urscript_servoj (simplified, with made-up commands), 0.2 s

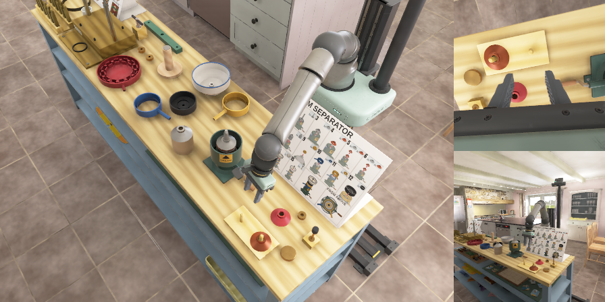R joints -23 51 -7 67 1 53 25, 697 217 983, 18 -2 -98, -11 -99 0, 46. Torso joints 577. Base. Camera 1159 660 2049, -38 -47 -80, -78 62 0
servoj([-0.4090, 0.8944, -0.1206, 1.1640, 0.0217, 0.9218, 0.4355])
rq_move(147)
set_torso([0.577])
set_base([0.000, 0.000, 0.0000])

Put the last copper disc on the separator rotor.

servoj([-0.4505, 0.9907, -0.1174, 1.0628, 0.0078, 0.8984, 0.4537])
